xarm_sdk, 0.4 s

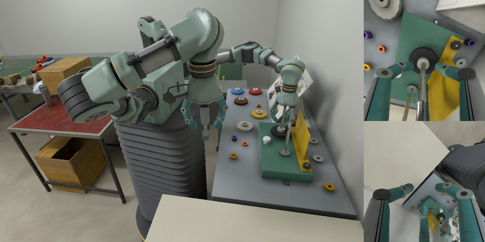R 380 -358 403, 0 0 -100, -34 94 0, 52, tips 0 -34 146, 30 17 146, -29 17 146. L 583 154 141, 0 0 -100, 49 87 -1, 52, tips 0 34 146, 30 -17 147, -29 -17 146. Base. Camera 541 -806 736, -38 75 -54, 91 39 -10
right.set_servo_cartesian([379.7, -358.0, 403.3, 180.0, -0.1, -159.9])
right.set_gripper_position(308)
right.move_thumb(0.0, -33.8, 146.4)
right.move_index(29.6, 16.8, 146.3)
right.move_middle(-29.0, 16.6, 146.3)
left.set_servo_cartesian([582.6, 154.3, 141.1, -179.7, 0.0, 150.5])
left.set_gripper_position(313)
left.move_thumb(0.0, 34.2, 146.4)
left.move_index(29.7, -16.9, 146.5)
left.move_middle(-29.5, -17.2, 146.5)
base.move(0.0, 0.0, 0.0)

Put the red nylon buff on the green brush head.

right.set_servo_cartesian([379.5, -358.1, 403.5, 180.0, -0.2, -159.9])
right.move_thumb(0.0, -33.2, 146.7)
right.move_index(29.3, 16.4, 146.3)
right.move_middle(-29.3, 16.6, 146.3)
left.set_servo_cartesian([582.1, 155.6, 233.0, -179.7, -0.1, 150.0])
left.set_gripper_position(317)
left.move_thumb(0.0, 34.1, 146.4)
left.move_index(30.1, -17.1, 146.4)
left.move_middle(-29.6, -17.4, 146.4)
